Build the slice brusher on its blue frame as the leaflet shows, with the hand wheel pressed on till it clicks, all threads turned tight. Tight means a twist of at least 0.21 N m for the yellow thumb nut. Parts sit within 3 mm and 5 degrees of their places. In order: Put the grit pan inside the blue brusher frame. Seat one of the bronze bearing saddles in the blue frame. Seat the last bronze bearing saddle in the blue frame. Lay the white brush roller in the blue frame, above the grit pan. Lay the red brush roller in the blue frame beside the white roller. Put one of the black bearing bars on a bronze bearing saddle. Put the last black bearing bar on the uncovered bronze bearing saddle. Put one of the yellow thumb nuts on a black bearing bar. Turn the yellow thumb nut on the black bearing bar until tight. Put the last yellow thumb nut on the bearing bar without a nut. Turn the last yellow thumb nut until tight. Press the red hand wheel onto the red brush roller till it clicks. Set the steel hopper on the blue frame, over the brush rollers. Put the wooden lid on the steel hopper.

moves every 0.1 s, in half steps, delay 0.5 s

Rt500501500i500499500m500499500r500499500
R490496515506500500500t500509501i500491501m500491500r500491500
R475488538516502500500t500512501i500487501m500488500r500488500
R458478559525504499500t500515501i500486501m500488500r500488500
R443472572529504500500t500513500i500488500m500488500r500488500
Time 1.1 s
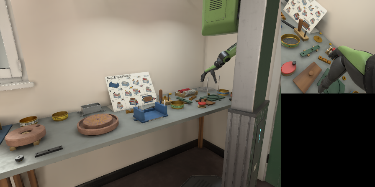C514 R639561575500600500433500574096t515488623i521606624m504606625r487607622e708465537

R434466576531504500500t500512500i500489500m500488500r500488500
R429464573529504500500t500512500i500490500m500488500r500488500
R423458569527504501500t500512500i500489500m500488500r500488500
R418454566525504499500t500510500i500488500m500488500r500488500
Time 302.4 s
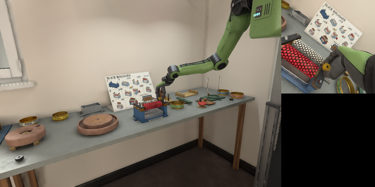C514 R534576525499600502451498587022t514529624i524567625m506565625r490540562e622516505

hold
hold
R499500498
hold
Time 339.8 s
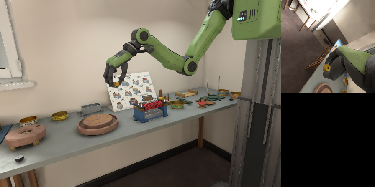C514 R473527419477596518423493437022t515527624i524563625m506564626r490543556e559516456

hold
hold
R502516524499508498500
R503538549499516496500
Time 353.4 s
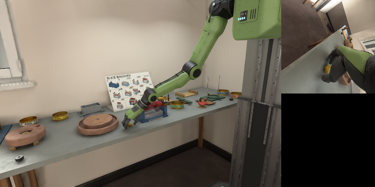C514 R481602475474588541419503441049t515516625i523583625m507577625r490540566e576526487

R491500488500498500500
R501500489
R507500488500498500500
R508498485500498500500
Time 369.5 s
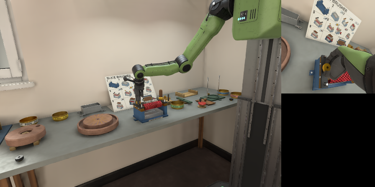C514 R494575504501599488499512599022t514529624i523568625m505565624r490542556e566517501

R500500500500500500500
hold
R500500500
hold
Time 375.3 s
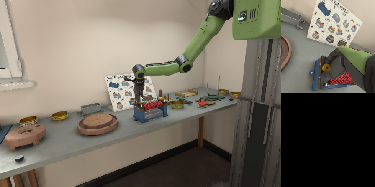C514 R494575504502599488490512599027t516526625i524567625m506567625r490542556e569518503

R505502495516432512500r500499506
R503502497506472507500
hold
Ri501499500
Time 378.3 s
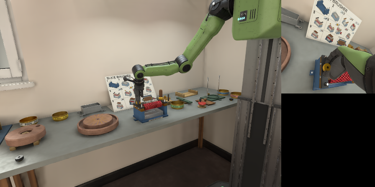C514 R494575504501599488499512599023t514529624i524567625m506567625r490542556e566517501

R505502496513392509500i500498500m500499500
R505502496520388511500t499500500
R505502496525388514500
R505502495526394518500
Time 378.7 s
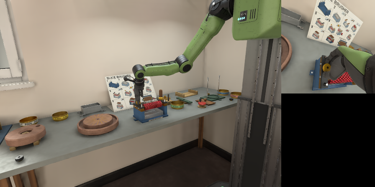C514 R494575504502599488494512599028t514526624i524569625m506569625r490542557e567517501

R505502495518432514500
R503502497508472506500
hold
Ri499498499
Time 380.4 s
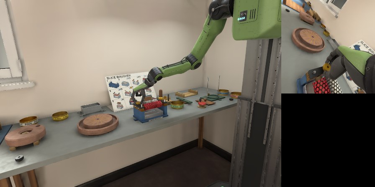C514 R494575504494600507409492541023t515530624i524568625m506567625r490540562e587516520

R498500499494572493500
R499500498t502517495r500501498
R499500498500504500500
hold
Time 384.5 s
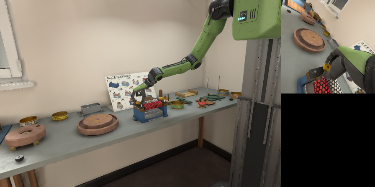C514 R495575503491599509405489530026t515529625i524569626m506571625r490540565e589515522

R495498504475604484500t501510498i499495499r500500497
R495498504475616486500t501511497i499494499r500500497
R497498505480616489500t502512497m500496499r500500497
R499498504487616489500t502514496i499494499r500501497
R499498502494592491500t503516495i498493498m500495499r500501497
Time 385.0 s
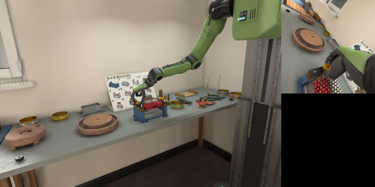C514 R495575504493599508407490535024t515530624i524568625m506569625r490540564e588516521

R500498500499548496500
R502498499500514500500t503517495r500501498
hold
hold
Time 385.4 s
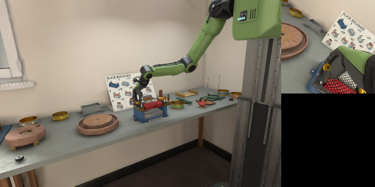C514 R494575504502600491459508591023t514529624i524567625m506568624r490540560e575519507

R500500500500498500500t501509497i500497499m500498499
R500498500500494500500t499500500i500500501m500501500r500499501
R500498500500492500500t499499500i500502500m500502500
R500500500500484500500t499498500i500503500m500503500
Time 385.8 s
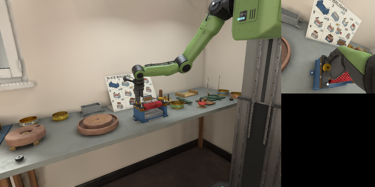C514 R494575504501599488500512599022t514529624i524567625m506567625r490541557e566517501

R499500498503450503500m500503500
R501500498508412506500i500501500m500499500
R505500496515392508500i500499500m500499500
R505502496519388509500
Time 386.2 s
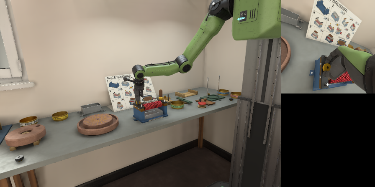C514 R494575504501599488498512599024t515528624i524567625m506567624r490542556e567517501

R505502495525388514500
R504504493526394518500
R505502495516432514500
R503500497506472507500
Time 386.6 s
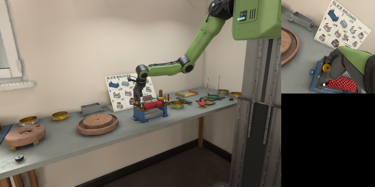C514 R494575504503600491465509593029t514526625i524570625m506570625r490541557e573518506

hold
Rm500499500
Rt501505500i499500500m500501501r500499509
hold
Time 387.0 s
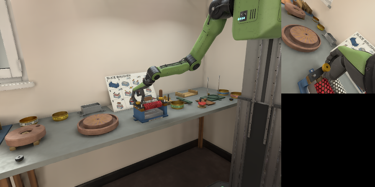C514 R494575504495600507409492541028t514526624i524569625m506569624r490541557e587516520

Rt501505500
Rt501503499i500498500m500498500
Rt501509497i500494499m500495498r500501498
Rt502515495i499491498m500492497r500500497
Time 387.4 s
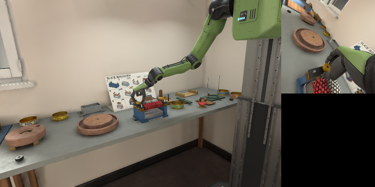C514 R495575504491599509405488529028t514526624i524569625m506569625r490541557e589515522

R498500501498508499500t502516495i499491498r500500497
R496500499487546491500i499491498m499493498r500500497
R492500500477588483500r500500497
R492498500474612482500r500500497
R494498502477618485500t502516495i499493498r500500497
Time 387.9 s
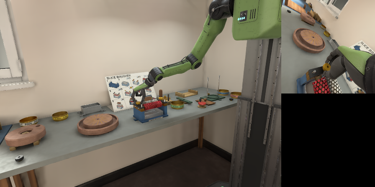C514 R495575504491599509405489530024t515530624i524569625m506569625r490540564e589515522

R497498503483618490500
R499500502490610492500t504517495r500501498
R500500500496572495500
R499500498
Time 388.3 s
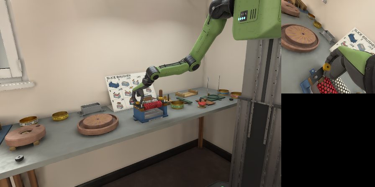C514 R494575504500600500425500566022t513530624i524567625m506567624r490540561e584517516

Rm501495499r500501499
R499500498500500500500
Rt503513496i499495499m500496499
R499500498500498500500t501505499i500498500m499499500
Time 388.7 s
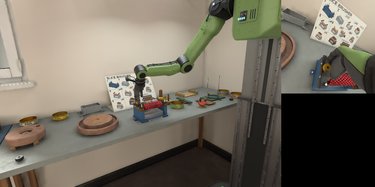C514 R494575504501599488494512599022t513530624i524566625m505567624r490541558e569518502

R499500498500496500500t500499500i500501500m499501500r500499501
R499500498500494500500t500498500i500502500m500502500
R499500498500486500500t500498500i500503500m500503500
R499502498503450503500
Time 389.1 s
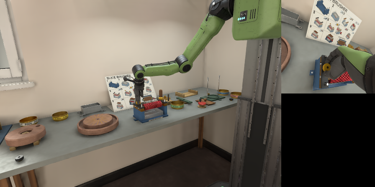C514 R494575504501599488499512599022t514529624i524567625m506567624r490542557e566517500

R499502496508412506500i500501500m500500499
R503500497515390508500t500498500i500498500m500498500r500500501
R505500496520388511500t500497500m500499500r500500503
R505502495525388514500i500499500r500499504
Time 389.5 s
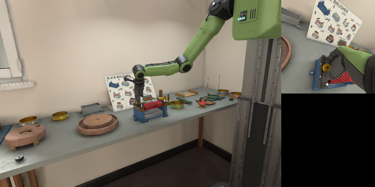C514 R494575504501599488494512599027t514527625i524569625m505569625r490541557e567517501

R505504495525396516500t501499500m501501501r500499505
R505502495516432512500i499501500
R503500497506474507500
hold
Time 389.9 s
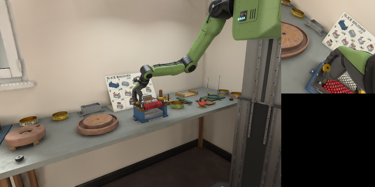C514 R494575504502600496438504579028t514525625i524569625m505569624r490541558e577518509

hold
Rt500506500i500496500m500495500r500500503
hold
Rt500506500m500499500r500500502
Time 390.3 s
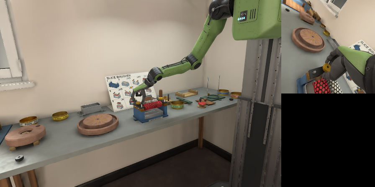C514 R495575504491599509405489530031t514524625i524569625m506570625r490540563e589515521

Rt500502499i500499500m500498499
Rt501508498i500497499m500495498r500500499
Rt501514496i499494498m500491497r500500497
Rt502517495i499492498m499490497
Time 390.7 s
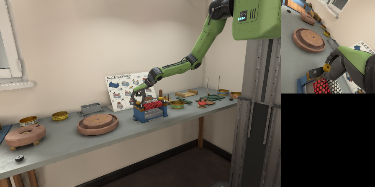C514 R494575503491599509405489530027t515526625i523568625m506568626r490540565e589515522

Ri499492498r500500497
R498500501493524496500r500500497
R495500504482568486500t501516495r500500497
R495500504474604482500t501514496m500491497r500500497
R495500504475616484500t500512497i499495499m500493498r500501497
R497500503480616489500i499495499m500493498
R499500502485616492500t502515496i499495499m500493498r500501498
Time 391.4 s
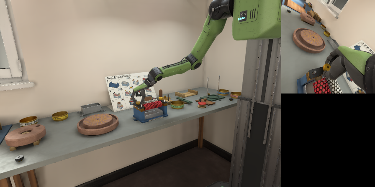C514 R494575503491599509405489530023t515529624i524567625m506568626r490540563e589515522

R500498500492592494500t503518495i499494499m500492498r500501498
R499498498499548496500
R499498498499514498500m500492497r500501499
Rr500501499
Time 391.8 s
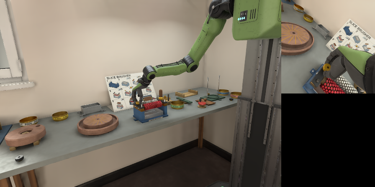C514 R494576504502600495441505580023t514529624i524566625m506567625r490540559e578518511

hold
hold
hold
R499500496
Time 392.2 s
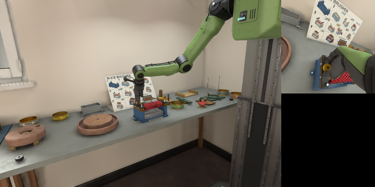C514 R494575504501599488499512599022t514529625i524566625m506567625r490542557e567517501

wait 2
R499500496500498500500t501509498i499497499m500496499
R499500496500496500500t500499500i500499500m500499500
R499500496500494500500t500499500i500502500m500501500
R499500496500484500500t500498500i500503500m500503500
R499500496503450503500t500497500i500504500m500503500
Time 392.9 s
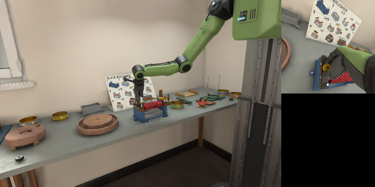C514 R494575504501599488499512599022t514529625i524566625m506566625r490543556e566517500

R501500496506412507500
R503502497513392509500i500501500m500501500
R505502496520388511500t500498500i500499500m500499500r500498504
R505502495525388514500t500499500r500497506
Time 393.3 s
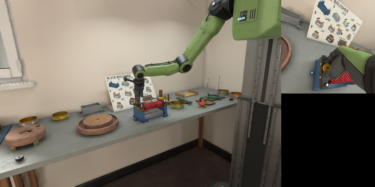C514 R494575504501599488496512599026t515527625i524567625m506568625r490543556e567517501

R505502495526396518500r500498507
R503502495518432514500r500500506
R503502497m501500500
hold
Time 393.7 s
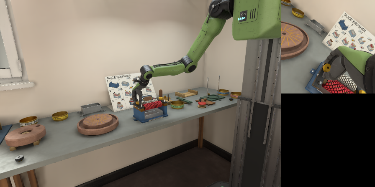C514 R494575504502600496439505579031t514524625i524570625m506570625r490543556e577519509

Rr500500501
hold
hold
R502500501
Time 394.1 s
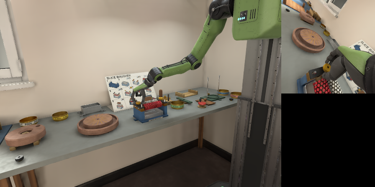C514 R494576503491599509405489530031t514523625i524569625m506569625r490540564e588515521

R503500503
Rt501500499
hold
R500500500
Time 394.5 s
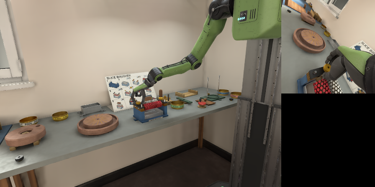C514 R494576503491599509405489530031t514523625i524569625m507569625r490540566e589515521

Ri499500500
Rt500504500m500495500
hold
Rm500499499
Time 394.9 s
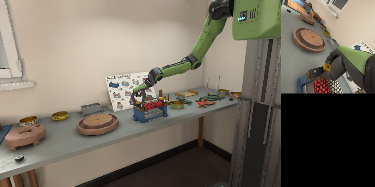C514 R495576504491599509405489530031t515523624i524570625m507570625r490540566e589515522

Rt500503500m499500499
Rt500503500
Rt500499500
Rt500503499i500498500m500497499
Rt500506499i500497500m500495499r500500497
R498498501493524496500m500496499
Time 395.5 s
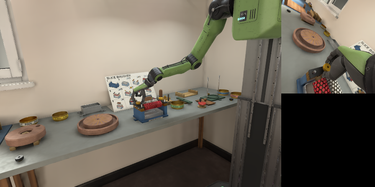C514 R494576504491599509405489530027t515527624i523570625m507568625r490540566e589515522

R496496501482568488500t501506499i500496499m500496499r500500497
R494496502475604484500t501508498m500495499r500500497
R494496502475616484500t501510497i499495499m500494498
R495496504480618489500t502512497r500500497
R497498503487618491500t503514496i499495499m500494498r500501497
R498498501494592493500t503516496m500493498
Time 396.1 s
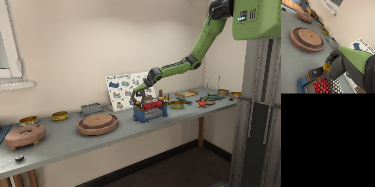C514 R495576504494600506409492541025t515529624i523569625m506568625r490540563e588516521

R500498500499548496500t503516495r500501498
R500498500r500501498
R500498500500502500500
Rt503510497i500497499m500495498r500501499
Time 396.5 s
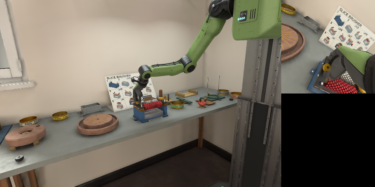C514 R494576504502599489478511597023t514528624i523567625m506567625r490541559e571518504

Rt501505499i500499500m500498500
R498498499500496500500t499500500i499500500m500501500r500499501
R498498499500494500500t499499500i500502500m500502500r500499501
R499500498500492500500t500498500i500503500m500503500
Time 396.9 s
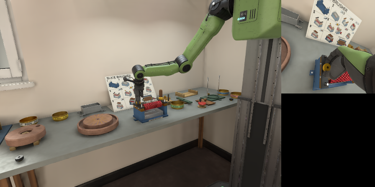C514 R494575504501599488499512599023t515529624i523567625m506567625r490542557e566517500

R499500498501470502500
R501502498505430505500i499500500
R504502499510400508500t500498500i500499500m500499500r500499503
R505500496517388510500m500499500r500499505
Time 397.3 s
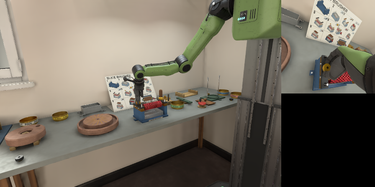C514 R494575504501599488498512599026t515527625i523568625m506568625r490542557e566517501

R505500495522388513500i501500500r500499506
R505502495525388516500m500501500r500499505
R505504495523412515500
R503502497511454509500r500500502
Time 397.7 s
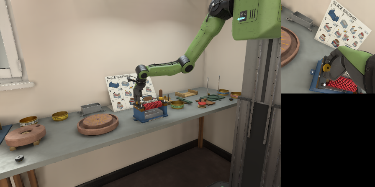C514 R494575504503600491465510593029t515526624i523570625m506570625r490542557e571518504

hold
hold
R499500498500500500500
hold
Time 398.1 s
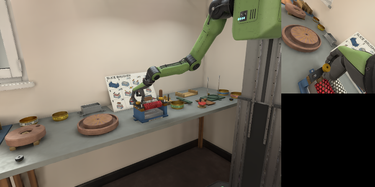C514 R495575504493599509407491536031t515524624i524569625m506570625r490540564e588516521

R502500499
Rt500505500i500496500m500495500r500500501
hold
Rt500505500i500501500m500495500
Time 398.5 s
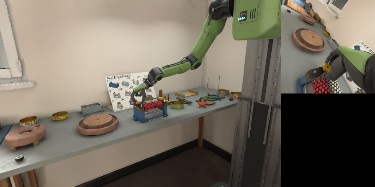C514 R494576504491599509405489530031t515524624i524569625m506570625r490540565e589515522

Rt500502500m500501500
Rt501506498i499496499m500497498r500500499
Rt501511497i499493499m500494498r500500497
R498500501493526496500t501507498i499494499m500494498
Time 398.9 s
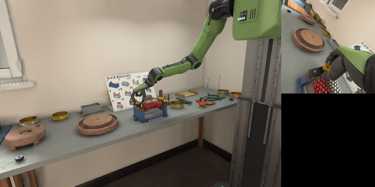C514 R495576504491599509405489530027t515526624i524569625m506568625r490540566e589515522

R497500503482570486500t501508498m500494498r500500497
R495500504475602484500t501510498i499494499m500494498r500500497
R497498503475614486500t501511497r500500497
R497498503480618489500t501513496m500494498r500500497
R499498502485618490500t502516495i499494498r500500497
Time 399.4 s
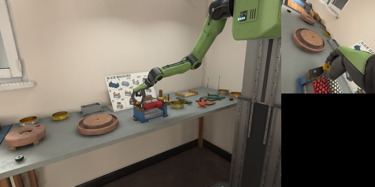C514 R494576504493599508407490536024t515529624i524568625m506567625r490540564e588516521

R500498500494592491500t502518494i499493498m499493498
R499498498499548496500t502518495r500501498
hold
Rt502515496i499494499m500494499r500501498
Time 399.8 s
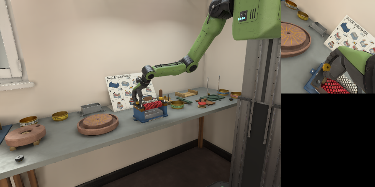C514 R494576504502600492458508591023t514528624i524567625m506566624r490540560e575519508

Rt502516495m500495499r500501499
Rt501508498i500497499m500498499
R499500498500498500500t499500500i500500499m500500499r500499501
R499500498500494500500t500499500i500502500m500502500r500499501
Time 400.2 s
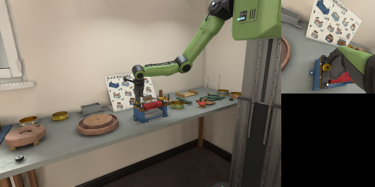C514 R494575504501599488500512599023t514528624i524567625m506566624r490541557e566517501

R499500498500492500500t500498500i500503500m500503500
R499500498501468502500
R499500496504430505500m500501500
R501500498510400508500t500498499i500499500r500500503
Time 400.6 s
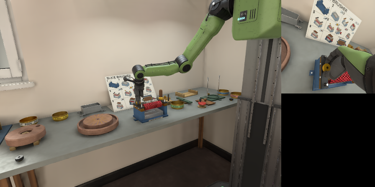C514 R494575504501599488499512599024t514527625i524567625m506566624r490542557e567517501

R505500496517388510500t500498500m500500501r500499505
R505502496522388513500i500500501r500499505
R505504495525388516500m500501500r500500505
R505502495521412515500m500501500r500500503
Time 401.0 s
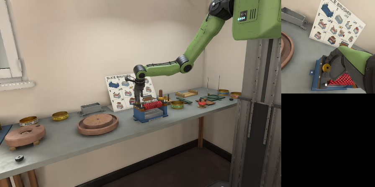C514 R494575504502599489483511598029t514525625i524570625m506569624r490541557e568518502

R505502495511454509500r500500502
R501500498t501500500
hold
Ri500499499
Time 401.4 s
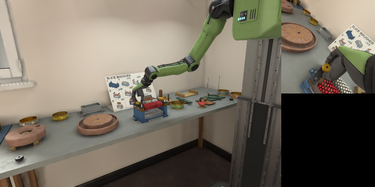C514 R494576504497600506413495549031t514523625i524570626m506569625r490540563e586517518

hold
Rt500505500i500495500m500497501r500500501
R500500500t500506500i500496500m500496500
Ri500501500m500495500
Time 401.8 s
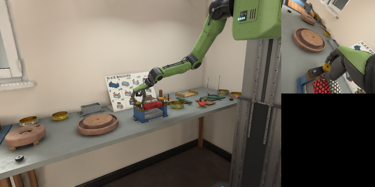C514 R495576504491599509405489529031t515524625i524570626m506570625r490540565e589515522

Rt500505500m500500499
Rt500504499i499496499m500498499
Rt501508497i499493499m500495498r500501498
R500500500498508499500t501509497i499492499m500493498r500500497
R496500501487546491500t501511497i499492499m500492498r500500497
